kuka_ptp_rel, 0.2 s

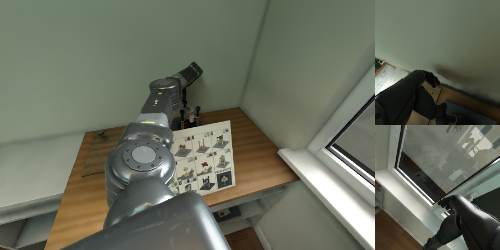R joints 107 49 -65 108 -100 103 -125, 442 -210 1309, 0 0 -100, 100 0 0, 96, tips 15 -12 123, 21 106 124, 4 106 125, -13 107 122, -28 104 102. L joints 73 68 -73 29 48 -86 93, 309 821 1007, 0 0 -100, 65 -76 0, 50, tips 17 -19 124, 24 -84 126, 6 -85 125, -10 -40 66, -21 -39 60. Torso joints 384. Base. Head 65 41. Camera 27 80 1484, 32 69 -66, 91 -42 0

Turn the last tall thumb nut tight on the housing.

R: PTP_REL {A1 -0.04, A2 0.22, A3 0.07, A4 0.08, A5 0.06, A6 -0.05, A7 -0.11}
L: PTP_REL {A1 -1.92, A2 3.18, A3 0.56, A4 8.47, A5 1.07, A6 -3.06, A7 4.27}
L: GRIP(61.9)
L: SET_thumb({thumb_x 0.4, thumb_y 3.1, thumb_z 0.8})
SET_base({forward 0.1, left 0.2, turn_left -0.05})
